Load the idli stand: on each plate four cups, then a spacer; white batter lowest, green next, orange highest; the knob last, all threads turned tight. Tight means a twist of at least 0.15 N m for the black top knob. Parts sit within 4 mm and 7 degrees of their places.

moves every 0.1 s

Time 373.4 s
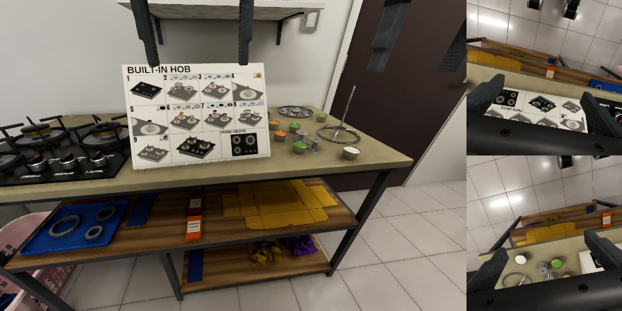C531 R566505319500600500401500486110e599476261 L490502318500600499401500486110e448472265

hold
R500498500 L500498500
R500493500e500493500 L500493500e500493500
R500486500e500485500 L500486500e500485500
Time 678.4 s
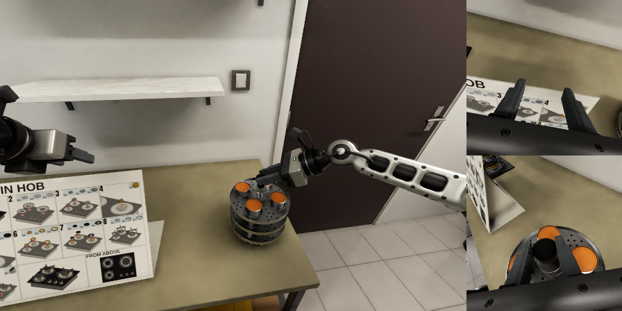C531 R521579351421555528533500594032e614548283 L410553335490571570599500514053e374530240

hold
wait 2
R500503500
R501506499
R501506499
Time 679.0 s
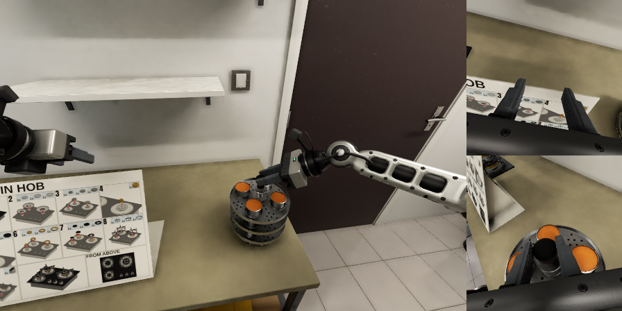C531 R521580351421555528533500594032e614549283 L410553335490571570599500514053e374530240

R500502500500500500512
hold
hold
hold
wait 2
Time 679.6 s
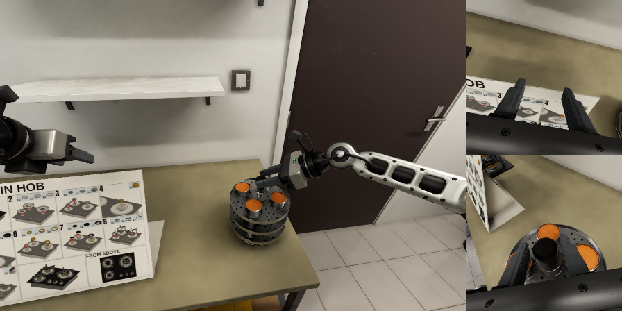C531 R521580351421555528533500594044e614549283 L410553335490571570599500514053e374530240

R500500500499500497500
R500500500498499494500
R499500500497497490500
R500501500496496487500
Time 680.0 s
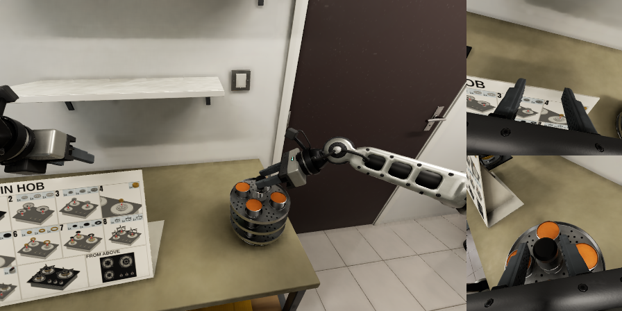C531 R521580350425562525531500595044e612547285 L410553335490571570599500514053e374530240

R501501500495496485500
R500501499495496483500
R500501499495495482500
R500501500496495482500
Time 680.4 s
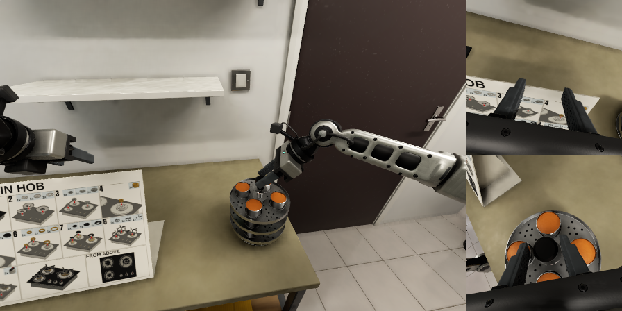C531 R521581350441579515525500597044e606543293 L410553335490571570599500514053e374530240

R501502500496495482500
R502502500496495482500
R502501499496495482500e478484517
R501501499497496481500
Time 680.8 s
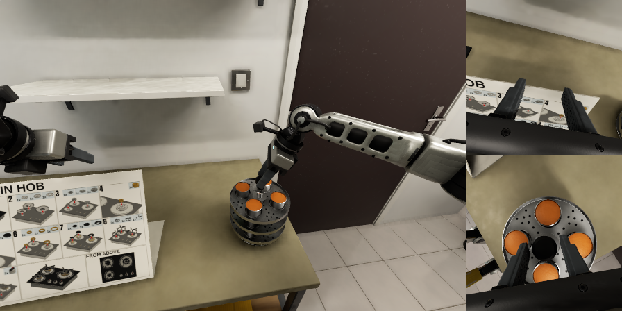C531 R522581350463593506517500598044e597537300 L410553335490571570599500514053e374530240

R501501500497496481500
R501502500497495482500
R502502500498495484500
R502501499499496486500
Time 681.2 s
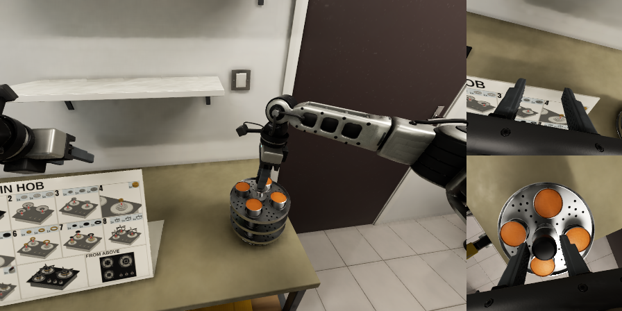C531 R522582350489599501511500599044e586532306 L410553335490571570599500514053e374530240

R501500499499497489500
R501500500499498493500
R500500500500499497500
hold
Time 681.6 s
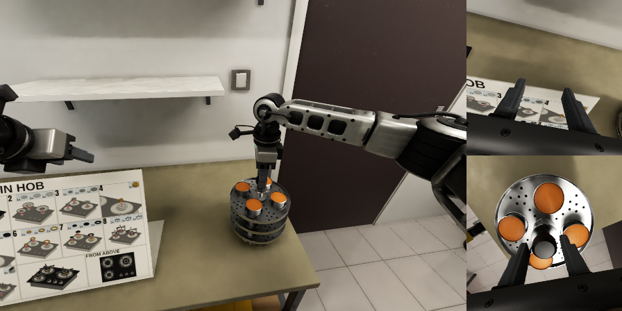C531 R523582350500600500508500600044e582530308 L410553335490571570599500514053e374530240

hold
hold
R500501500500500500460
R500501500500500500460
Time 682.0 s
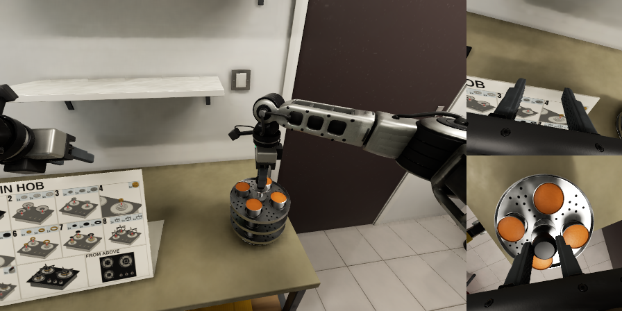C531 R523582350500600500508500600032e582530308 L410553335490571570599500514053e374530240

R500500500500500500467
hold
R500500500500506500500
R500501500500515500500
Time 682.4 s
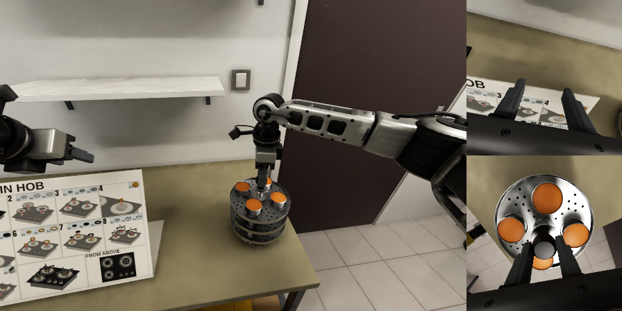C531 R523582350500600500514500599032e582530308 L410553335490571570599500514053e374530240

R500501500500528500500
R500501499500540500500
R500501499500547500500
R500501499499550500500
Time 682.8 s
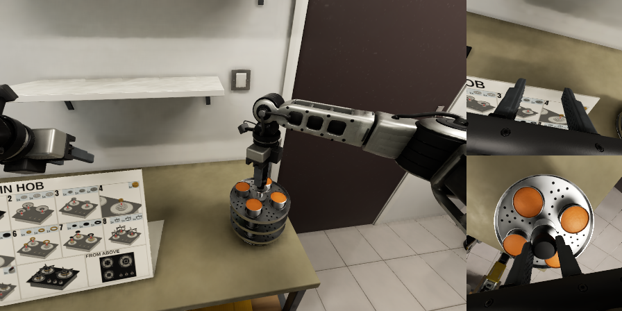C531 R523582350500600500567500575032e582531308 L410553335490571570599500514053e374530240

R500501499499550500500
R500501499500550500500
R500502499500550500500
R500502499499550500500
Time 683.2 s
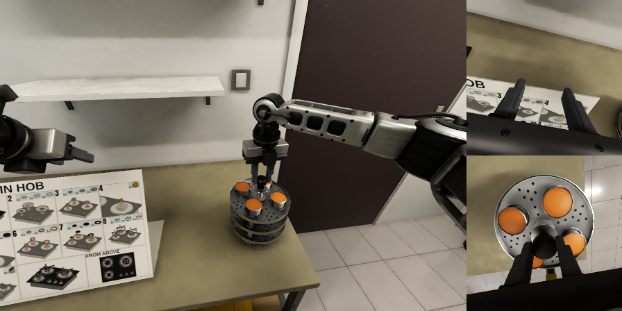C531 R523582350500600500599500510032e581531308 L410553335490571570599500514053e374530240

R500502499500550500500e500497500
R500502499500550500500
R500502499499551500500
R500502499500551500500
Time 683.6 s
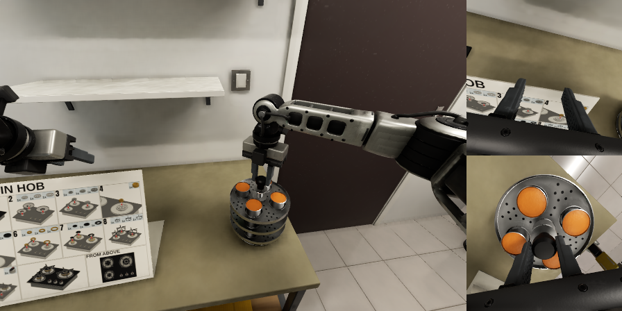C531 R523582350500600500580500440032e581530308 L410553335490571570599500514053e374530240

R499502499500550501500
R499502499500550501500
R499502499500550501500
R499502499500550501500
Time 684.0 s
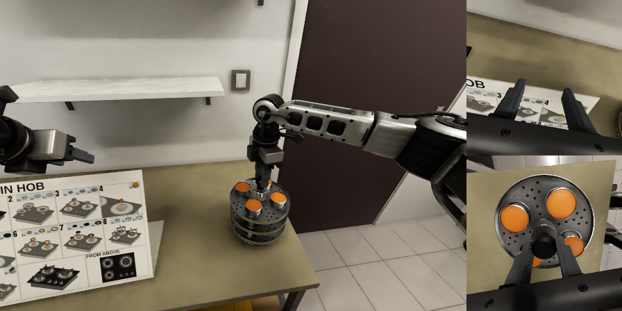C531 R523582350500600500520500402032e581530308 L410553335490571570599500514053e374530240

R499502499500545501500
R499502500500535501500
R499502500500522501500
R499502500500510501500
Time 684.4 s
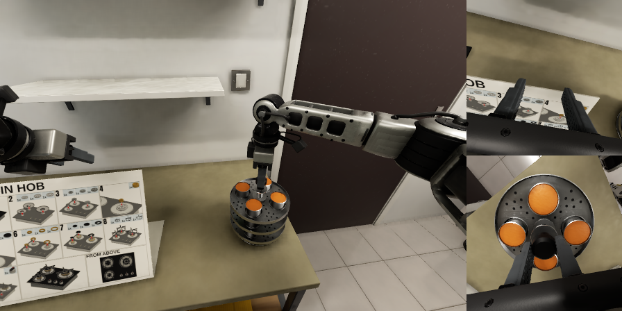C531 R523582350500600500476500403032e581531308 L410553335490571570599500514053e374530240

hold
hold
R499502500500499500512
hold
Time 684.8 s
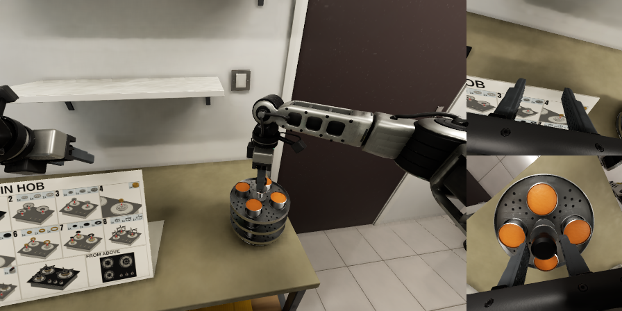C531 R523583350501600500475500403044e581531308 L410553335490571570599500514053e374530240

R500501500500498501500
R500500500500489501500
R500499500501477500500
R500499500501462500500
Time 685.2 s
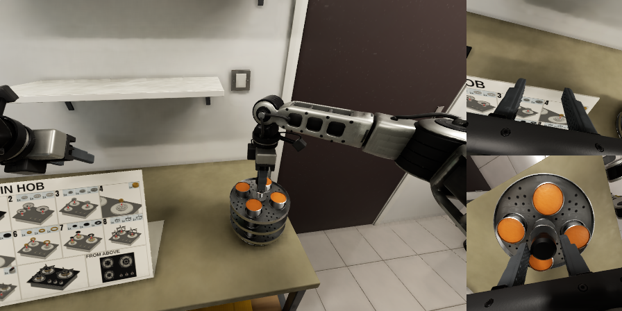C531 R523583350500600500498500400044e581531308 L410553335490571570599500514053e374530240

R500499500500451500500
R500500500500446500500
R500500500500445500500e500497500
R500500500500445500500
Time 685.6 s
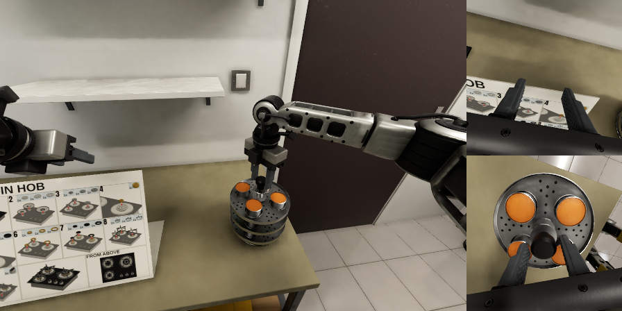C531 R523583350500600500570500428044e582531308 L410554335490571570599500514053e374530240

R500500501500445500500
R500501500500444500500
R500500500500444500500
R500499500500445500500
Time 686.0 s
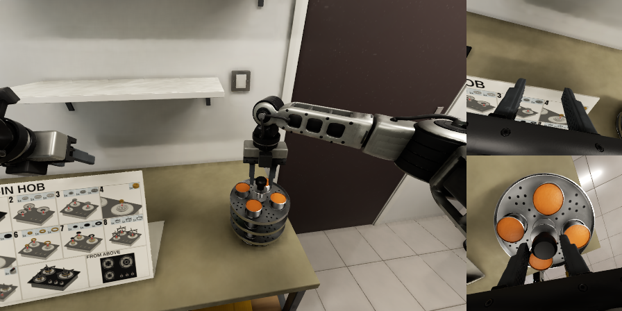C531 R523583350500600500600500502044e582531308 L410554335490571570599500514053e374530240

R500499500500445500500
R500500500500445500500
R500500500500445500500
R500500500500445500500
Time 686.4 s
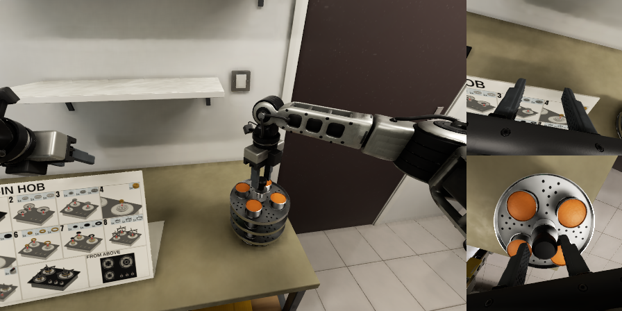C531 R523583350500600500568500573044e581532308 L410554335490571570599500514053e374530240

R500500500500445500500
R500500500500445500500
R500500500500445500500
R500500500500445500500
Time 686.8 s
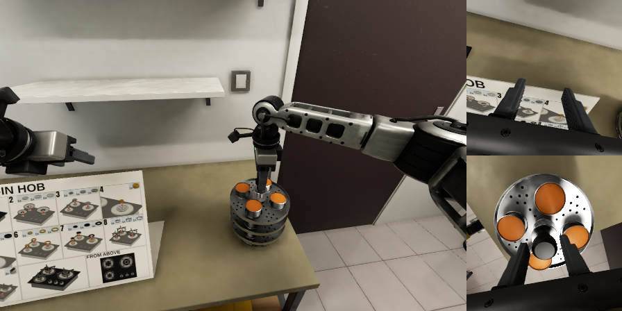C531 R523583350500600500494500600044e581532308 L410554335490571570599500514053e374530240

R500500500500445500500
R500500500500445500500
R500500500500444500500
R501500500500444500500
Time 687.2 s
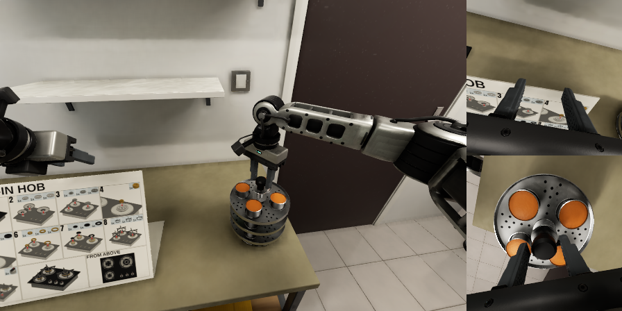C531 R523583350500600501423500564044e582532308 L410554335490571570599500514053e374530240

R501500500500445500500
R500500500500445500500
R499500500500445500500
R500500500500445499500
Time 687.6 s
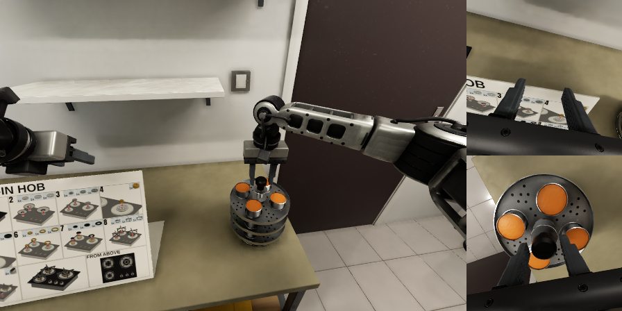C531 R523583350500600500401500489044e582533308 L410554335490571570599500514053e374530240

R500500500500447499500
R500500500500456500500
R500500500500468500500
R500500500500483500500
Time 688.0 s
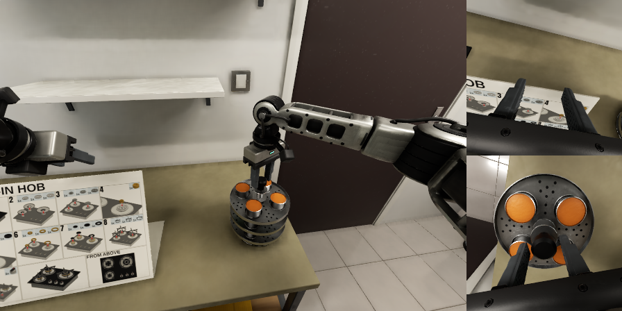C531 R523583350500600500423500437044e582533308 L410554335490571570599500514053e374530240

R500500500500494500500
hold
hold
R500500500500500500460
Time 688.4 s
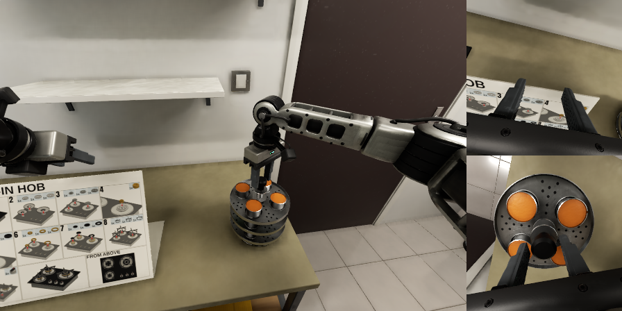C531 R523583350500600500424500435042e582533308 L410554335490571570599500514053e374530240

R500500500500500500460
R500500500500500500468
hold
R500500500500502500500
R500500500500511500500
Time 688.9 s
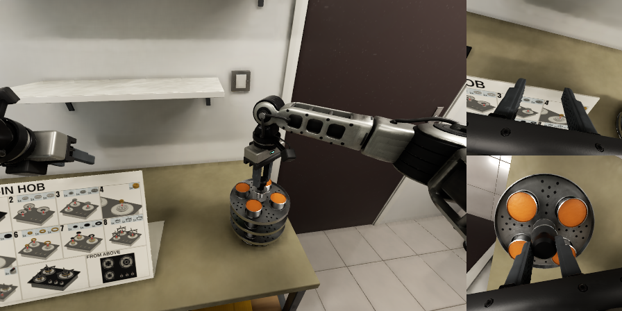C531 R523583350500600500422500437032e582533308 L410554335490571570599500514053e374530240

R500500500500523500500e500497499
R500500500500538500500
R500500500500549500500
R500500500500554500500
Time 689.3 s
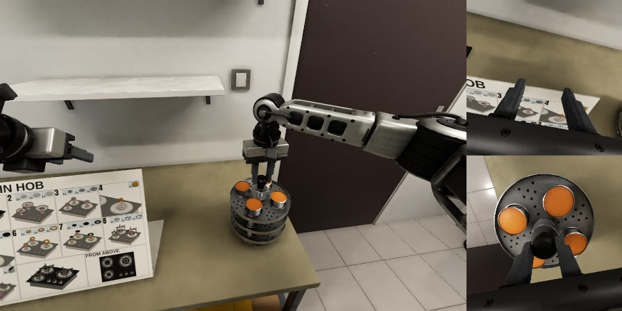C531 R523582350500600500400500491032e582531308 L410552335490571570599500514053e374530240

R500501500500555500500
R500501500500555500500
R500501500500556500500
R500501500500556500500
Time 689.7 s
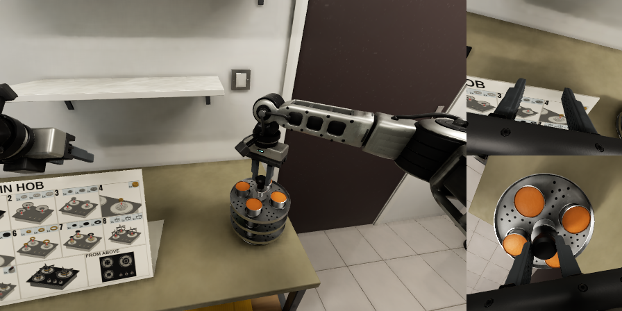C531 R523582350500600500425500566032e581531308 L410553335490571570599500514053e374530240

R500501500500555500500
R500501500500555500500e500498500
R500501500500555500500
R500501500500555500500
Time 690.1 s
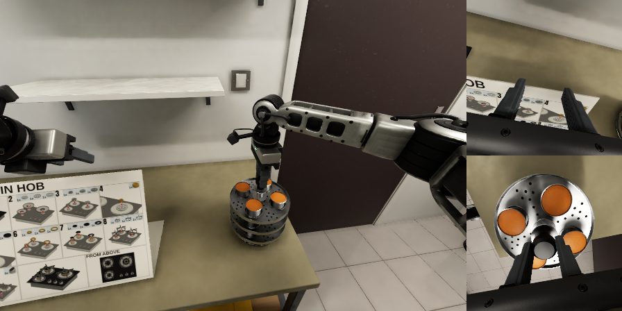C531 R523583350500600500496500600032e581531308 L410553335490571570599500514053e374530240

R500501500500555500500
R500501500500555500500
R500501500500556500500
R500501499500556500500
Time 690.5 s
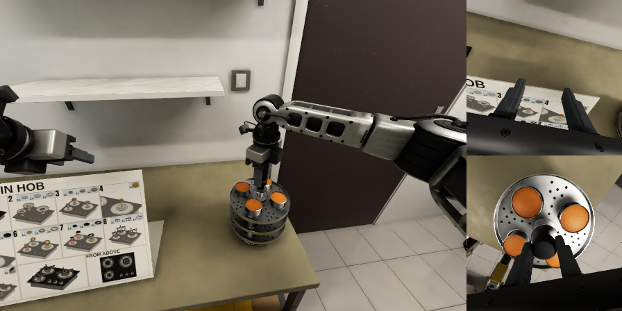C531 R523583350500600500570500571032e581531308 L410553335490571570599500514053e374530240

R500501499500555500500
R500501499500555500500e500497500
R500501499500555500500
R500501499500555500500
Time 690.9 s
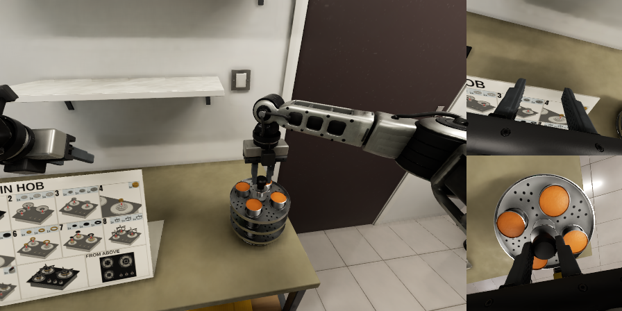C531 R523582350500600500600500499032e582530308 L410553335490571570599500514053e374530240

R500501499500555500500
R500501499500555500500
R500501499500555500500
R500502499500555500500
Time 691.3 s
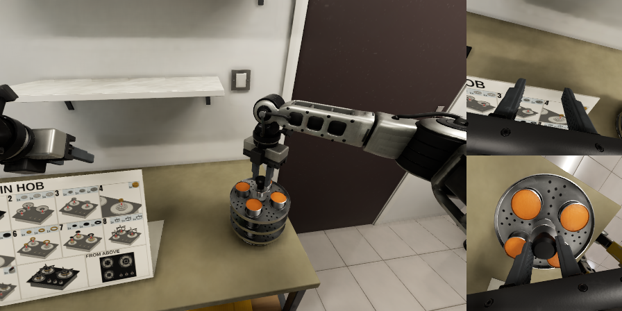C531 R523583350500600500568500427032e582531308 L410553335490571570599500514053e374530240

R500502499500555500500
R500502499500555500500
R500502499500554500500
R500502500500544500500e498497501
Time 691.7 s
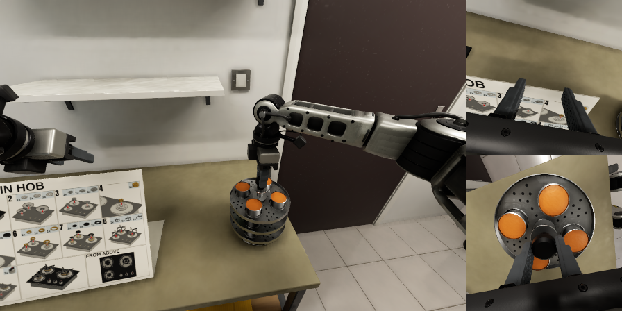C531 R523583350500600500497500400032e582531308 L410553335490571570599500514053e374530240

R500502500500532500500
R500501500500518500500
hold
hold
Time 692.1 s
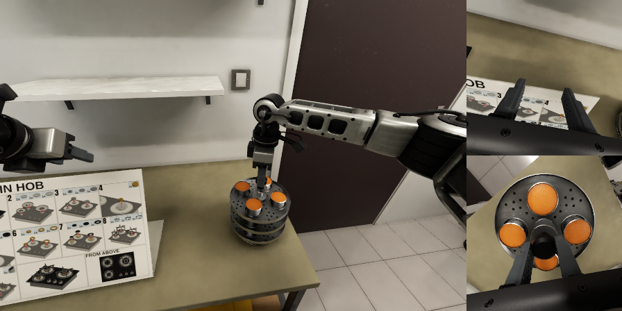C531 R523582350500600500475500403032e582529308 L410552335490571570599500514053e374530240

hold
R500501500500499500512
hold
hold
R500500500500500500500
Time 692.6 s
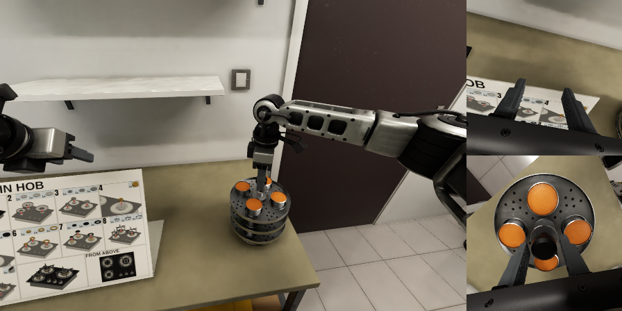C531 R523582350500600500475500403044e582530308 L410553335490571570599500514053e374530240

R500500500500494500500
R500500500500483500500
R500500500500469500500
R500500500500456500500
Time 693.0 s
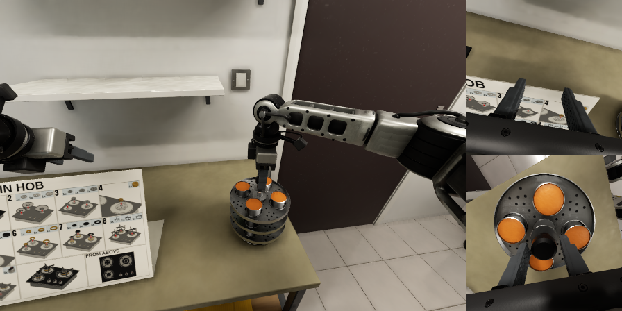C531 R523583350500600500499500400044e582530308 L410552335490571570599500514053e374530240

R500500500500448500500
R500500500500446500500
R499500500500445500500
R499500500500445500500
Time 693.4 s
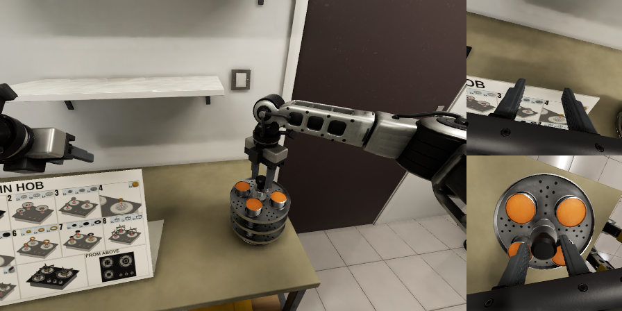C531 R523582350500600500570500428044e582530308 L410553335490571570599500514053e374530240

R500500500500445500500
R500500500500445500500
R500500500500444500500
R500500500500444500500
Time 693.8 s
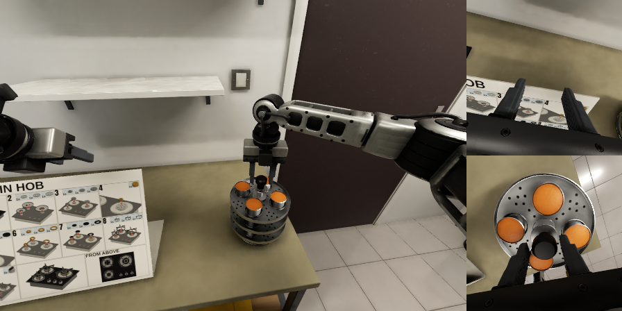C531 R523582350500600500600500501044e581531308 L410553335490571570599500514053e374530240

R500500500500445500500
R500499500500445500500e500498500
R500499500500445500500
R500500500500445500500
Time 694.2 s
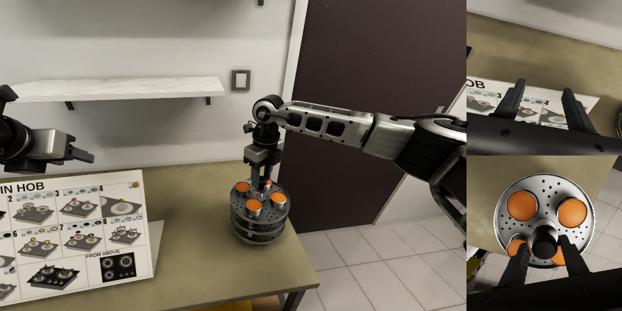C531 R523583350500600500568500573044e581531308 L410553335490571570599500514053e374530240

R500501500500445500500
R500500500500445500500
R500499500500445500500
R500500500500445500500
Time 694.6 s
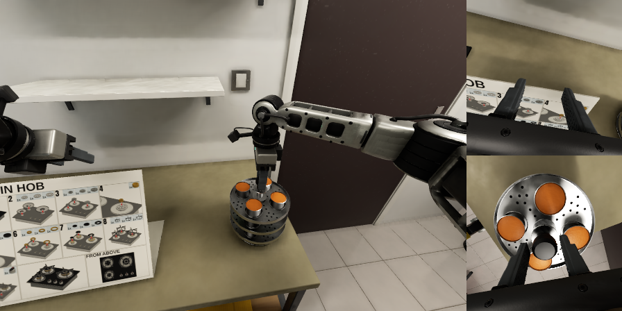C531 R523583350501600500494500600044e581532308 L410553335490571570599500514053e374530240

R500500500500445500500
R500500500500445500500
R501500500500444500500
R501500500499444500500
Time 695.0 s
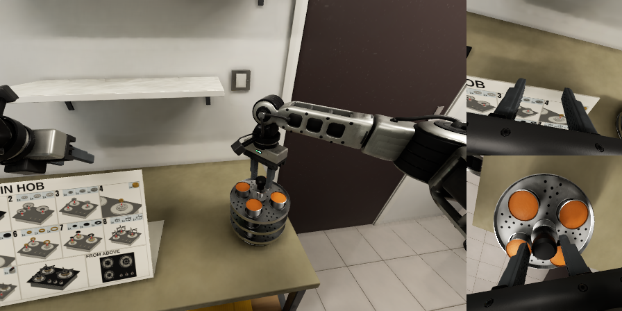C531 R523583350500600501423500564044e582532308 L410553335490571570599500514053e374530240

R500500500499445500500
R499500500500445500500e501497499
R500500500500445500500
R500499500500445500500
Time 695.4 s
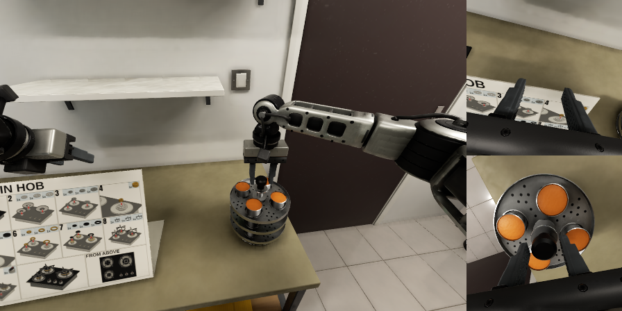C531 R523583350500600500401500489044e582531308 L410553335490571570599500514053e374530240

R500500500500451500500
R500500500500462500500
R500500500500476500500
R500500500500489500500
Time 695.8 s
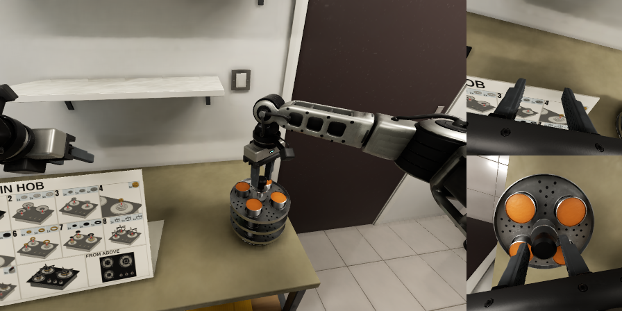C531 R523582350500600500422500437044e582531308 L410553335490571570599500514053e374530240

hold
hold
R500500500500500500460
R500500500500500500460
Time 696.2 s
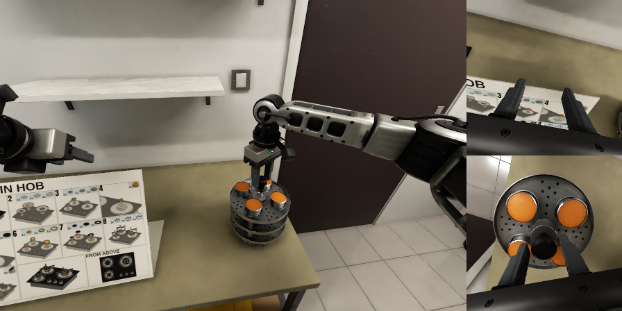C531 R523583350500600500424500435044e582531308 L410553335490571570599500514053e374530240

R500500500500500500460
R499500500500500500490
R499500500500502500490
R500500500500511500490
